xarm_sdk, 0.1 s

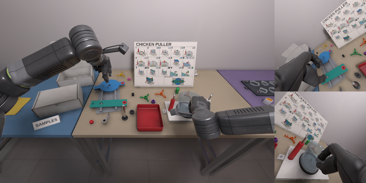R 492 -232 93, 43 -13 -89, 86 -26 45, 0, tips 15 39 123, 22 50 125, 5 52 125, -10 43 56, -22 42 51. L 517 180 246, 5 1 -100, -98 -17 -5, 29, tips 15 -25 124, 24 -69 125, 6 -69 125, -10 -40 66, -21 -40 60. Base. Camera 86 7 548, 75 6 -66, 8 -100 0
right.set_servo_cartesian([491.9, -232.0, 93.0, 153.4, 0.0, 73.2])
right.set_gripper_position(0)
right.move_thumb(14.6, 39.0, 123.4)
right.move_index(22.4, 50.1, 125.3)
right.move_middle(4.7, 52.3, 124.7)
right.move_ring(-10.3, 43.0, 56.1)
right.move_little(-21.9, 41.9, 51.3)
left.set_servo_cartesian([516.9, 180.1, 245.8, -176.9, 0.1, -80.0])
left.set_gripper_position(258)
left.move_thumb(15.0, -24.8, 124.4)
left.move_index(23.6, -69.3, 125.5)
left.move_middle(5.8, -68.7, 125.4)
left.move_ring(-9.7, -40.3, 65.6)
left.move_little(-21.3, -39.5, 59.8)
base.move(0.0, 0.0, 0.0)

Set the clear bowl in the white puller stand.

right.set_servo_cartesian([490.0, -232.5, 92.8, 153.3, 0.0, 73.2])
right.move_thumb(22.6, 71.0, 107.3)
right.move_index(17.8, 27.8, 113.3)
right.move_middle(4.7, 42.2, 119.2)
right.move_ring(-10.7, 42.5, 55.6)
right.move_little(-21.4, 41.4, 51.7)
left.set_servo_cartesian([517.1, 180.1, 245.7, -176.9, 0.1, -80.0])
left.set_gripper_position(260)
left.move_thumb(15.1, -24.6, 124.4)
left.move_index(23.7, -69.3, 124.7)
left.move_middle(5.8, -68.9, 125.4)
left.move_ring(-9.7, -40.4, 66.2)
left.move_little(-21.1, -39.5, 60.0)
